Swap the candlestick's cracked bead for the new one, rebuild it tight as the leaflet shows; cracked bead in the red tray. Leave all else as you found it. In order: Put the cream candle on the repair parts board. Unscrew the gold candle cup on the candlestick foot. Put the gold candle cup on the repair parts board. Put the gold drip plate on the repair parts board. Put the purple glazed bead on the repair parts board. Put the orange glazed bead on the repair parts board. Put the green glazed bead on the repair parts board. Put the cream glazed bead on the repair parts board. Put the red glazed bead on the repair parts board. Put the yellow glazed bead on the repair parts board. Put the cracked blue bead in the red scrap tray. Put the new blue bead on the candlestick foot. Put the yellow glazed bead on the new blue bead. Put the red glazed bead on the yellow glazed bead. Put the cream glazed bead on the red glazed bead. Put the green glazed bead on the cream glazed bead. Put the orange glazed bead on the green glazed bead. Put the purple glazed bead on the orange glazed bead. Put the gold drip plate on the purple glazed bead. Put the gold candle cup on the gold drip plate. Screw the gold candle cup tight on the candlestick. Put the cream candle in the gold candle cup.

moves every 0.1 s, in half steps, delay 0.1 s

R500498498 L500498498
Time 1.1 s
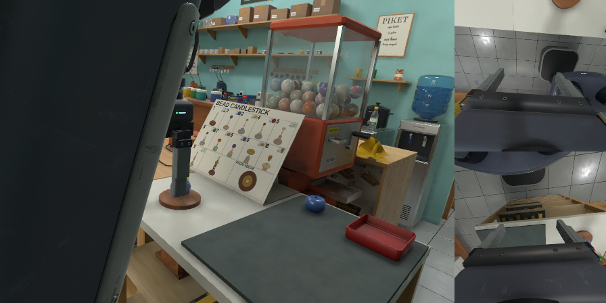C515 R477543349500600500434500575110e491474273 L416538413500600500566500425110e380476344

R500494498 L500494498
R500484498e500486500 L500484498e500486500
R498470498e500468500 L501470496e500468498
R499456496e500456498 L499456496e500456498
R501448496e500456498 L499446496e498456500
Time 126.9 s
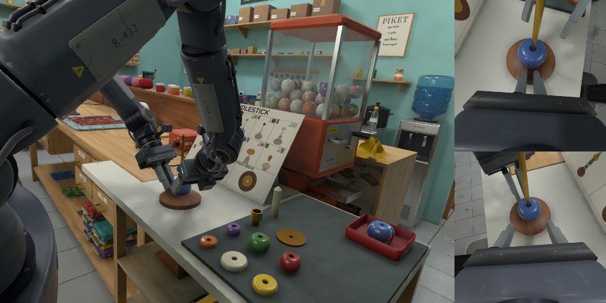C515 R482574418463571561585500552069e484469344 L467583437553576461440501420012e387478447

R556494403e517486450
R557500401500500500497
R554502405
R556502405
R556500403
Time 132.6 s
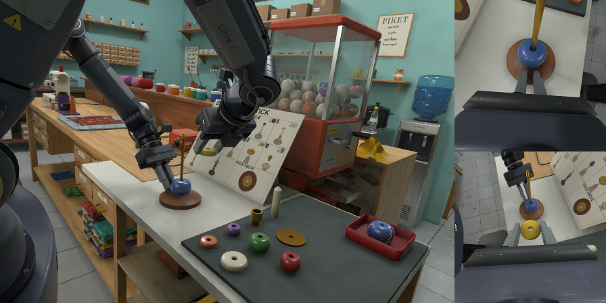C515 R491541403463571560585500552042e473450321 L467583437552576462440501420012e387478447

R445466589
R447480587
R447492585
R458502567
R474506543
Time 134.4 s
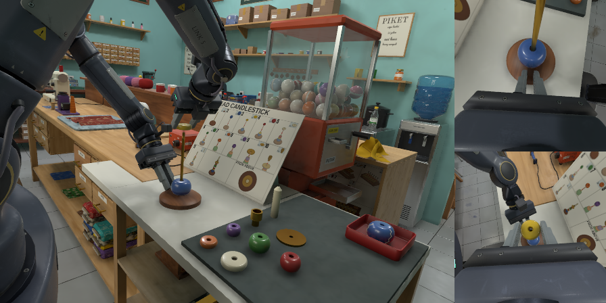C515 R473535432463571560585500552042e466453337 L467583437553576461440501420012e387478447

R500520500
R500532500
R500540498
R500560498
R498582498e523532534
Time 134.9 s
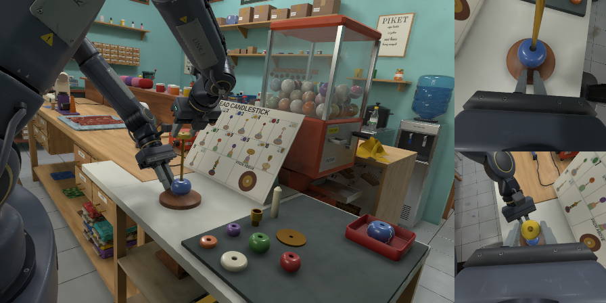C515 R473542433463571560585500553042e468455339 L467583437553576461440501420012e387478447

R500596498
R500600498
R500586498
R500570498
R500546498
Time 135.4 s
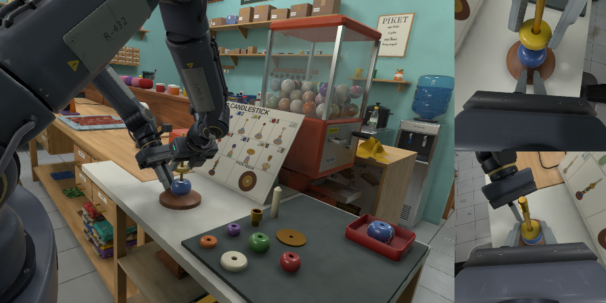C515 R473566433462571560585500553042e476466348 L467583437552576462440500420012e387478447

R500528498
R498512498
hold
hold
R500500498500500500514
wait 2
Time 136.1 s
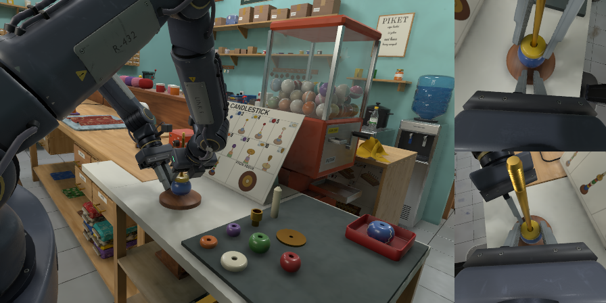C515 R473572433463570560585500552042e480470350 L467583437553576461440500420012e387478447

hold
hold
hold
R504494488
R514484474
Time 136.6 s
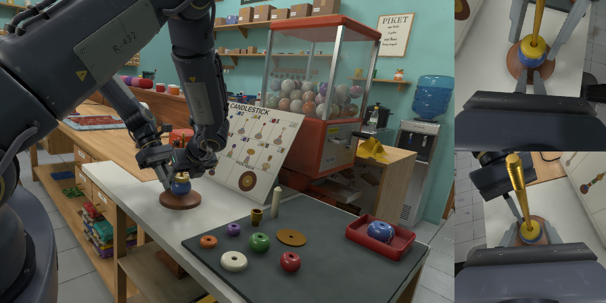C515 R473572433463570560585500552056e480470350 L467583437553576461440500420012e387478447

R531474454
R548470432
R560476420
R566488419
R570498419
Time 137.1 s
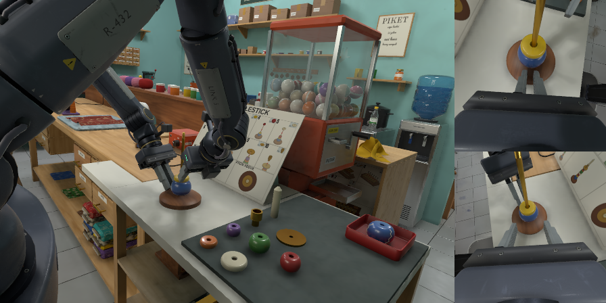C515 R485566417463570561585500552056e483464339 L467583437553576461440501420012e387478447

R570506419
R574510420
R574510422e526508473
R574510422
R572510421
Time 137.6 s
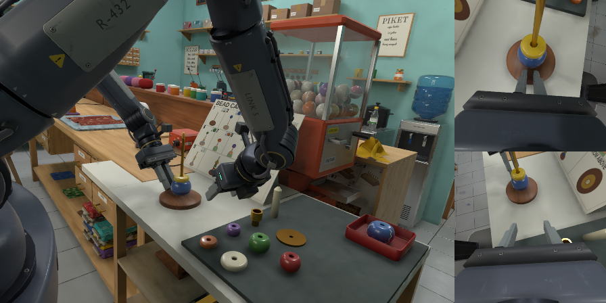C515 R504568396463570561585500552056e490465328 L467583437552576462440501420012e387478447

R574512422
R574512422
R574512420498500500503
R574512420
R571510425
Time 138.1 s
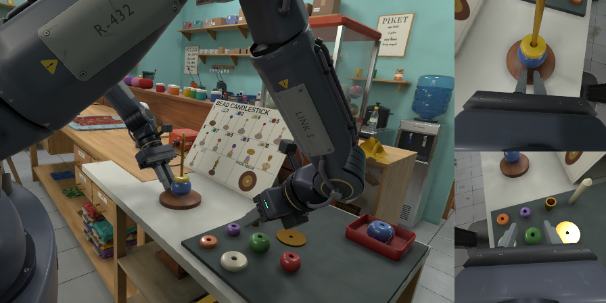C515 R524571375463571560585500552056e498469320 L467583437552576462440501420012e387478447

R569510427
R560510434
R541506453
R526502473
R509500491
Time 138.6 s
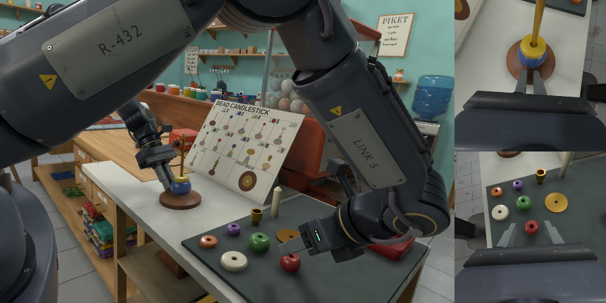C515 R539573359463571560585500552059e505477314 L467583437552576462440501420012e387478447

hold
hold
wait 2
R498498502
hold
hold
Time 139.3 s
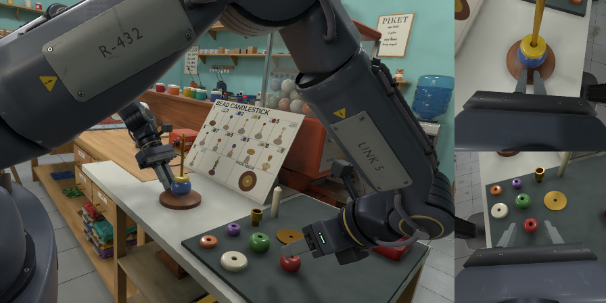C515 R540573359463571560585500552059e506478314 L467583437552576462440501420012e387478447

hold
R495514505500500500497
R492532511500500500493
R488542516
R488544516
R490536513
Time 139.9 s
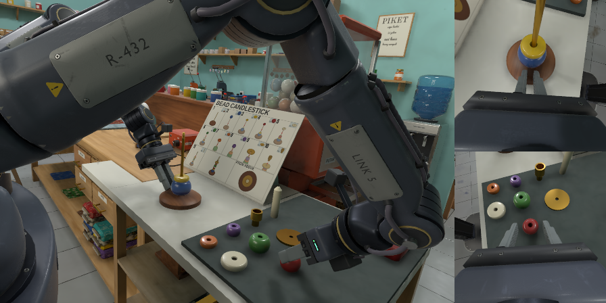C515 R539579361463571560585501552052e507481315 L467583437552576462440501420012e387478447

R493524507
R495510503
R498502502
hold
R498498500500500498480
R498498500
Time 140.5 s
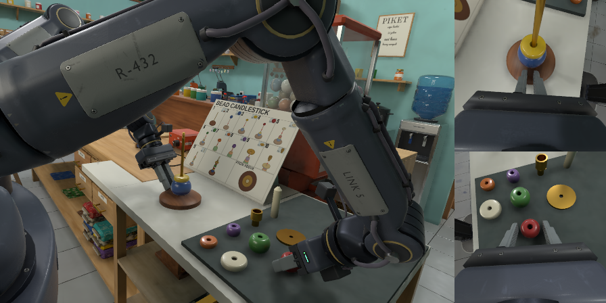C515 R537585363463571560585500552052e509484317 L467583437552576462440501420012e387478447

hold
hold
hold
hold
hold
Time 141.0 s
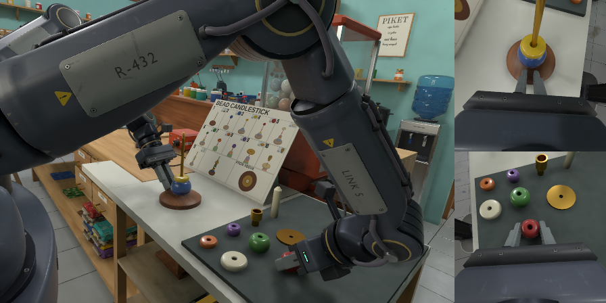C515 R537585363463571560585500552038e509484317 L467583437552576462440501420012e387478447

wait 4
R498478502e491488507
R493454505
R479432521
R462422539
R447424557
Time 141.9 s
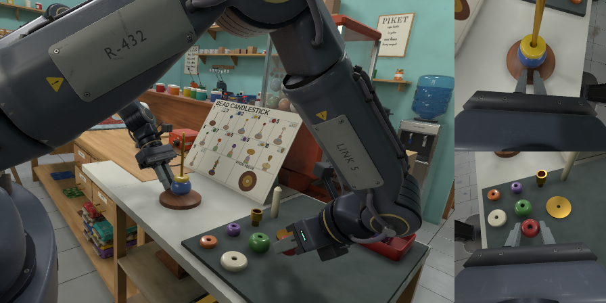C515 R535575366464571560585500552038e505478317 L467583437552576462440501420012e387478447

R438434564
R436442570
R433444571
R434446569502500502500
R434446569
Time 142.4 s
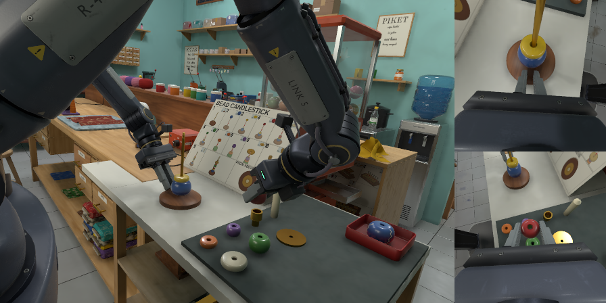C515 R518558383463571560585500552038e492463320 L467583437552576462440501420012e387478447

R436446570
R436446570
R434446569
R434446569
R433448571
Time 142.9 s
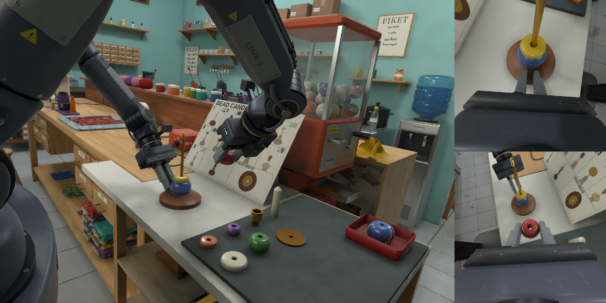C515 R501545402463571560585500552038e481455322 L467583437552576462440501420012e387478447

R433450571e458484524
R431458573
R429466575
R431480573
R434492569
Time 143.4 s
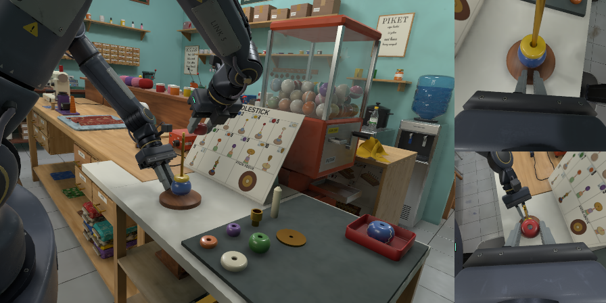C515 R483534422463571560585500552038e471452328 L467583437553576462440501420012e387478447

R446502555
R465506535
R484504516
hold
hold
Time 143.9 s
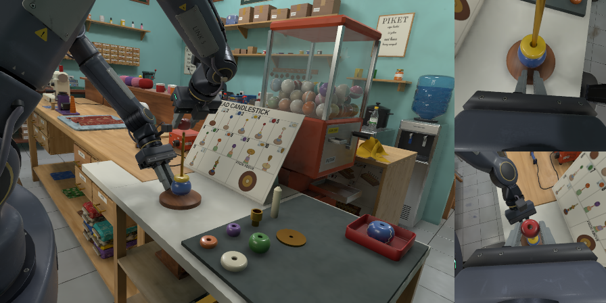C515 R473535433463571560585500552038e467453336 L467583437553576461440500420012e387478447

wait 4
R503498496
hold
hold
hold
R498508500
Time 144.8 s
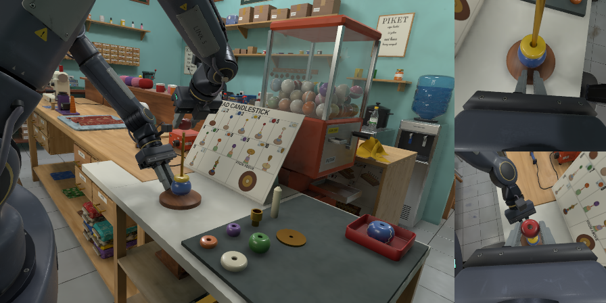C515 R474534432463570560585500552038e467453336 L467583437553576461440501420012e387478447

R496518501
R498528502
R498536500
R500554498
R500574498
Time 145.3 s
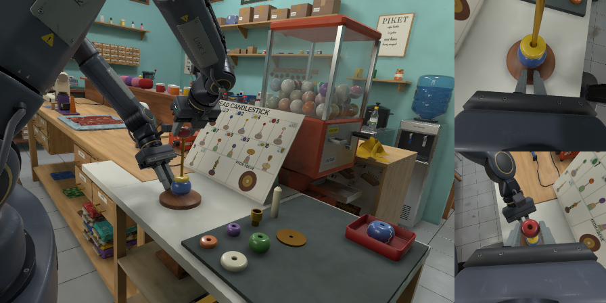C515 R473541433463570560585500552038e468455338 L467583437553576461440501420012e387478447

R500590498
R498590498
R498580498
R500562498
R500540498
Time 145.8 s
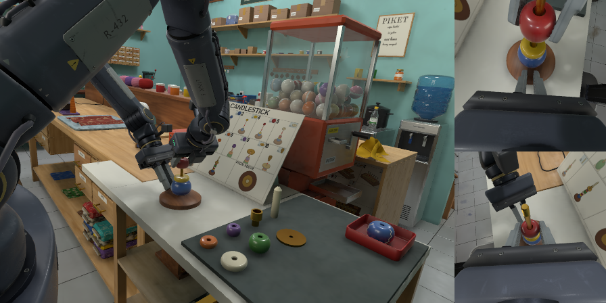C515 R473564433463570560585500552037e477464345 L467583437553576461440500420012e387478447

R498526498
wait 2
R500500498
hold
R500500498500500500513
hold
